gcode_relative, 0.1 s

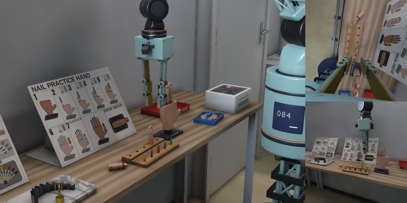R 531 -379 182, -2 0 -100, 5 -100 0, 38. Camera 1794 504 623, -78 -55 -28, -58 82 0

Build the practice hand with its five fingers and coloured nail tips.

G91 G1 X7.0 Y1.3 Z-12.1
